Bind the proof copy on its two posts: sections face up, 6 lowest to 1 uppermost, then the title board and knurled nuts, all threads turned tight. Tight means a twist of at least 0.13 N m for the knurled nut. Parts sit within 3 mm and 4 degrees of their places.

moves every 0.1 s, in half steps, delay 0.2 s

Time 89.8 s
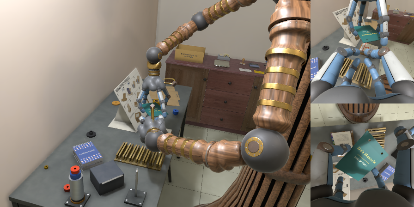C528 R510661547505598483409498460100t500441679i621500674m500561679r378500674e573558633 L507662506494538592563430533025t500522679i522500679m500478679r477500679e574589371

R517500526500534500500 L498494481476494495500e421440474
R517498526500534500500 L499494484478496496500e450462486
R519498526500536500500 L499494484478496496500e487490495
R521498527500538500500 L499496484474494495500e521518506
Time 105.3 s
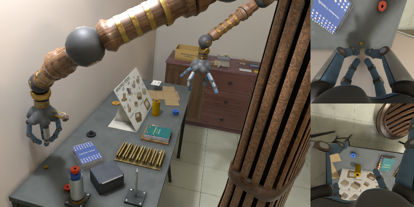C528 R579653617500600500423500436119t500431679i646500658m500569679r354500657e659520640 L389676483495600501551504414028t500523679i523500679m500476679r477500679e457548422

R502502498 L502500500
R502512498e496514501 L502510500e496512511
R502526498e496530501 L502524498e496526509
R502540500e496542501 L502538498e498542510
R502548500e494548499 L502548498e502550513
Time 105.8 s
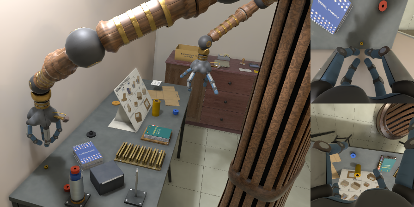C528 R579656617500600500423500436119t500431679i646500658m500569679r354500657e659521640 L389678483495600501551504414028t500523679i523500679m500476679r477500679e456549422

R502552498e494550499 L504550501e501552515
R502544498e496546499 L504542501e500548510
R504542499e496544501 L504540499e500546510
R504538501e496540501 L502536498e498542508
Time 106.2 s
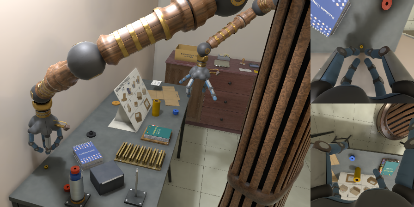C528 R579666617500600500423500436119t500431679i646500658m500569679r354500657e658531640 L389689483495600501551503414028t500523679i523500679m500476679r477500679e457559423

R502538500e496542501 L502538498e498544510
R502540498e496544501 L502540500e500546510
R502542498e496544501 L502538500e500544510
R502538500e496540501 L502534500e498540508
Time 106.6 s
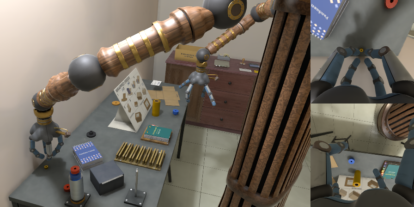C528 R579675617500600500423500436119t500431679i646500658m500569679r354500657e659540640 L389698483495600501551503414028t500523679i523500679m500476679r477500679e457568423

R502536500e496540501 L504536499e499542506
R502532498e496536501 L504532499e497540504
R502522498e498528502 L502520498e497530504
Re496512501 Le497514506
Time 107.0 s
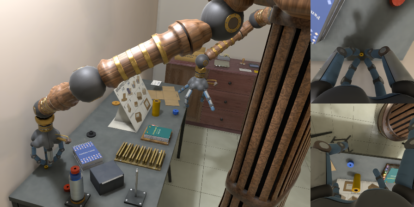C528 R579684617500600500423500436119t500431679i646500658m500569679r354500657e659549640 L389707483495600501551503414028t500523679i523500679m500476679r477500679e457577423

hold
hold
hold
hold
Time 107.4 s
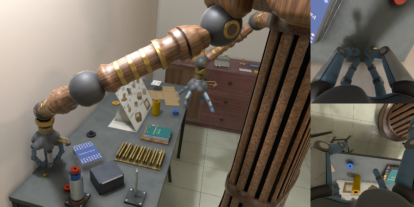C528 R579686617500600500423500436119t500431679i646500658m500569679r354500657e659552640 L389708483495600501551503414028t500523679i523500679m500476679r477500679e456580422

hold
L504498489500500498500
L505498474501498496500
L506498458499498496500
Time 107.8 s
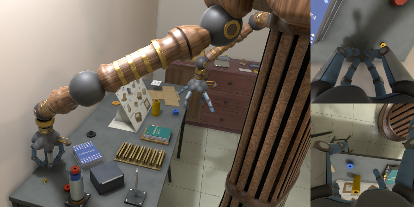C528 R579686617500600500423500436119t500431679i646500658m500569679r354500657e659552640 L389708483495600501551503414028t500523679i523500679m500476679r477500679e456580422

L507498453499498496500
L506498458499496496500
L506498469499496496500
L505498485
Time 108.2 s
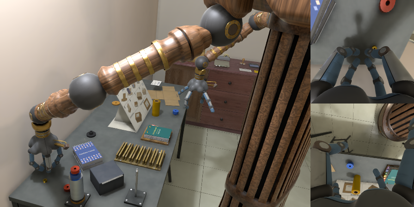C528 R579686617500600500423500436119t500431679i646500658m500569679r354500657e659552640 L390708474498600501553501415028t500523679i523500679m500476679r477500679e458580417

hold
hold
hold
hold
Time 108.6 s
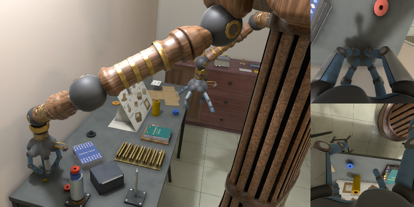C528 R579686617500600500423500436119t500431679i646500658m500569679r354500657e659552640 L390708472500600500554500416028t500523679i523500679m500476679r477500679e458581415

L504496491500502500500
L506496481
L508496471e501494486
L509496467500502500500
L508496471
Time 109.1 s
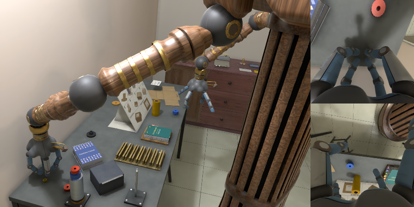C528 R579686617500600500423500436119t500431679i646500658m500569679r354500657e659552640 L391708470500600500553500415028t500523679i523500679m500476679r477500679e459580414

L508498479500502500500
L504498489
hold
hold
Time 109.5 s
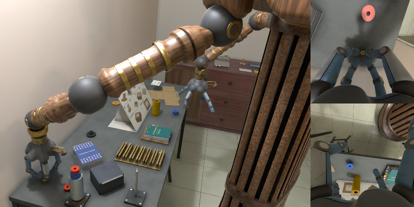C528 R579686617500600500423500436119t500431679i646500658m500569679r354500657e659552640 L392708464500600500552500415028t500523679i523500679m500476679r477500679e460579409

L504498501
hold
hold
hold
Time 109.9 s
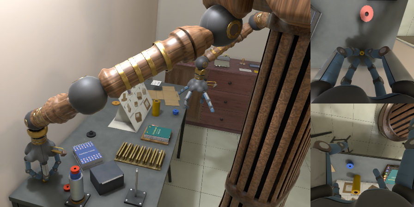C528 R579686617500600500423500436119t500431679i646500658m500569679r354500657e659552640 L392708463500600500552500415028t500523679i523500679m500476679r477500679e460579409

L502500500
L500504500
L498510502
L497516504
L499518504
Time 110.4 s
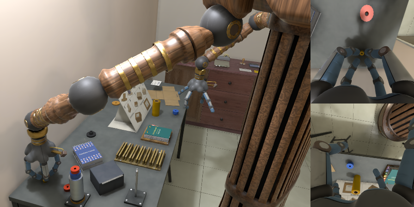C528 R579686617500600500423500436119t500431679i646500658m500569679r354500657e659552640 L392709463500600500552500415028t500523679i523500679m500476679r477500679e460580409

L500518502
L500518500
L502518500
L502514500500498502500
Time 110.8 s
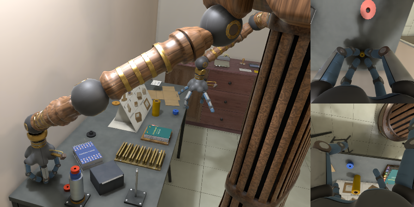C528 R579686617500600500423500436119t500431679i646500658m500569679r354500657e659552640 L391713464500600500552500415028t500523679i523500679m500476679r477500679e460583413

L502506500
hold
L502500498
hold
Lt500501500
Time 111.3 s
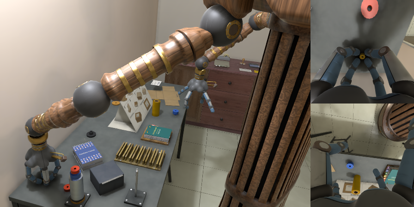C528 R579686617500600500423500436119t500431679i646500658m500569679r354500657e659552640 L391716464500600500553500415027t500523679i523500679m500476679r477500679e461585415

Lt500498500i498500500m500502500r503500500
Lt500495500i495500500m500505500r505500500
hold
Lt500495500i495500500m500505500r505500500
Lt500495500i495500500m500505500r505500500
Lt500495500i495500500m500505500r505500500
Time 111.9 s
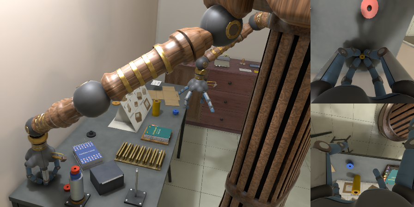C528 R579686617500600500423500436119t500431679i646500658m500569679r354500657e659552640 L391716464500600500553500415020t500519679i520500679m500480679r481500679e461585415

Lt500499499i498500499m500502499r502500499
Lt500498498i495500497m500505497r505500497
hold
hold
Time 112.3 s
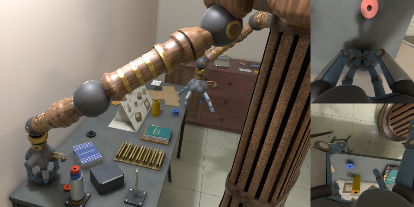C528 R579686617500600500423500436119t500431679i646500658m500569679r354500657e659552640 L390716464500600500553500415014t500516680i517500680m500482680r483500680e461585415

Li496500498
hold
Li496501498
L504498501
L504488501
L504476499e493482495
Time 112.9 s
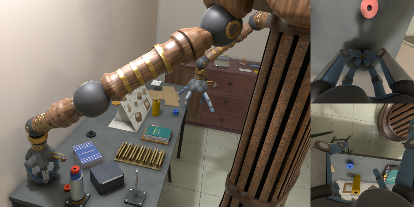C528 R579686617500600500423500436119t500431679i646500658m500569679r354500657e659552640 L390716464500600500553500415014t500516679i516500679m499483679r484500679e461585415

L506452501500498500500e489468482
L511432508500492500500e489460471
L521422516500484500500e492456466
L534426525500476498500e496460471
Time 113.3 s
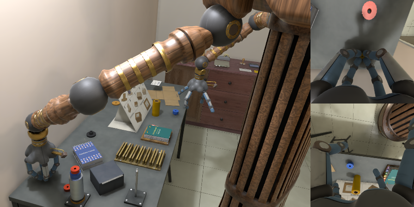C528 R579686617500600500423500436119t500431679i646500658m500569679r354500657e659552640 L391709464499600500554500416014t500516679i516500679m499483679r484500679e460581411

L550444538500470498500e498474481
L563466551500466498500e500488492
L577486564500462500500e499502504
L586494572500460500500e502514511
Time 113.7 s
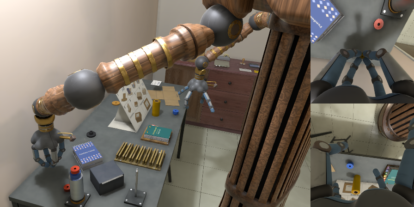C528 R579686617500600500423500436119t500431679i646500658m500569679r354500657e659552640 L399696471499600500569500428014t500516679i516500679m499483679r484500679e459572403

L595498578500462498500e503524517
L599498579502462498500e504530521
L601500579502460500500e502532529
L597498578500460500500
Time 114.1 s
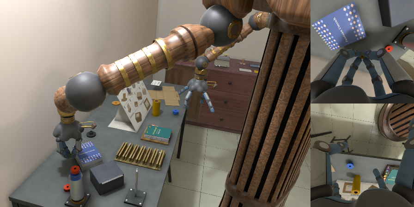C528 R579686617500600500423500436119t500431679i646500658m500569679r354500657e659552640 L418695487500600500587500451014t500516679i516500679m499483679r484500679e460574404

L599500579500462498500m501503498r504499498
L598498580500462498500e508546544
L597498578500460500500e508546551
L596498580500460500500e514552556
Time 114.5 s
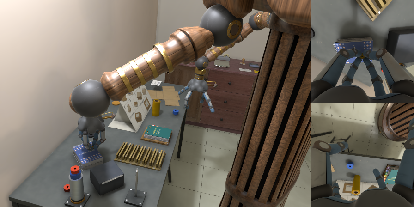C528 R579686617500600500423500436119t500431679i646500658m500569679r354500657e659552640 L439695504500600500598500478014t500516679i516500679m500483679r484500679e461582410

L599500579502462500500e519556559
L599500579502462500500e520556563
L597498578500462500500e525556568
L597498578500462500500e530558573
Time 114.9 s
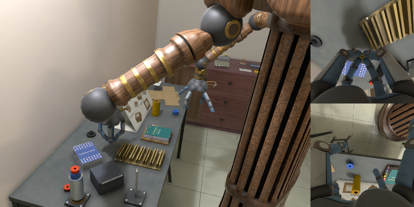C528 R579686617500600500423500436119t500431679i646500658m500569679r354500657e659552640 L460695522500600500600500508014t500516679i517500679m500483678r483500679e464593420

L597500578502460500500e534556574
L597500576502460500500e538554577
L592498573500462500500e542550578
L587500568500462500500e545548574
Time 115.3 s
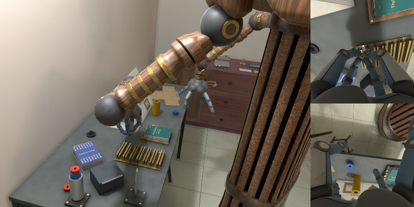C528 R579686617500600500423500436119t500431679i646500658m500569679r354500657e659552640 L481695540500600500593500537014t500516679i517500679m500483678r483500679e471605435

L574502559502462500500e545542564
L562504549502464500500e543536553
L546510534502470500500e537528540
L534514523502478500500
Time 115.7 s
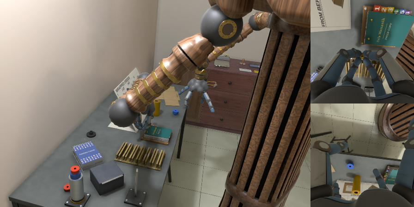C528 R579686617500600500423500436119t500431679i646500658m500569679r354500657e659552640 L498695554500600499578500562014t500516679i517500679m500483678r483500679e480616451

L518516514502486500500
L509516504502492500500
L502510498
L500506498
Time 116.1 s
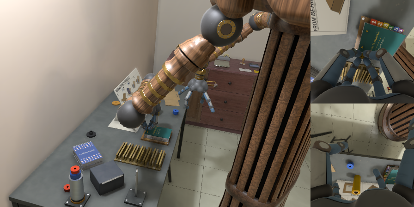C528 R579686617500600500423500436119t500431679i646500658m500569679r354500657e659552640 L504698560500600499568500573014t500516679i517500679m500483678r483500679e487621457

hold
hold
hold
hold
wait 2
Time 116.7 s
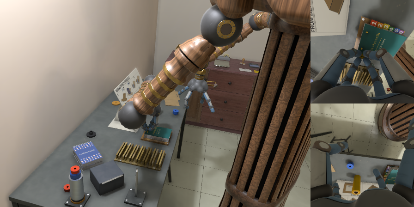C528 R579686617500600500423500436119t500431679i646500658m500569679r354500657e659552640 L504700560500600500568500574014t500516679i517500679m500483678r483500679e488622457

hold
hold
L499498496
L497500495
L497500495
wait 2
L500502502
